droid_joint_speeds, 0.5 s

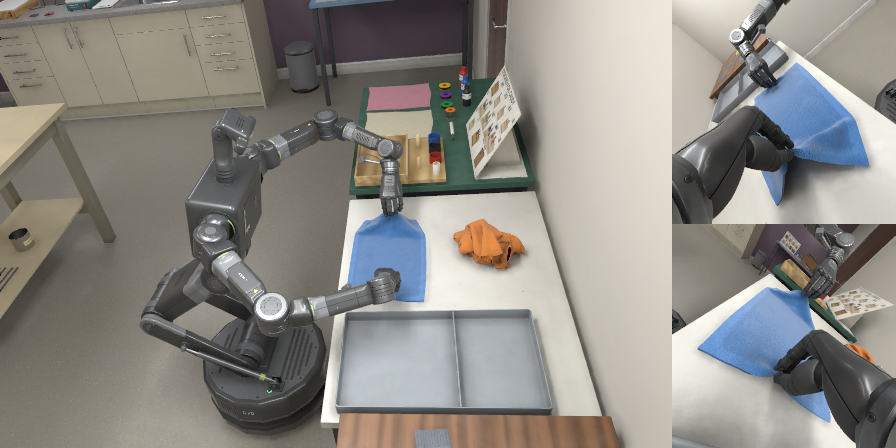R joints 84 43 -75 71 127 -71 -76, 565 -169 18, -1 26 -97, -4 97 26, 0, tips 16 38 125, 22 50 126, 5 51 125, -12 47 121, -28 49 110. L joints 106 47 -98 83 131 -62 -62, 550 161 79, 0 -10 -99, -4 99 -10, 0, tips 15 -37 125, 21 -50 126, 5 -49 125, -13 -47 122, -28 -49 109. Torso joints 168. Base. Camera 801 -1432 1305, -21 76 -61, 98 17 -13

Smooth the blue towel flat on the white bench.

[-0.10, 0.01, 0.10, -0.06, 0.14, -0.02, -0.14, 1.00, 0.000, 0.000, 0.000, 0.000, 0.000, 0.000, 0.000, 0.000, 0.000, 0.000, 0.000, 0.000, 0.000, 0.000, 0.000, 0.14, -0.23, -0.04, -0.01, -0.15, -0.03, 0.30, 1.00, 0.000, 0.000, 0.000, 0.000, 0.000, 0.000, -0.001, 0.003, -0.001, 0.000, 0.000, 0.000, 0.000, 0.000, 0.000, 0.000, 0.000, 0.000, 0.000]
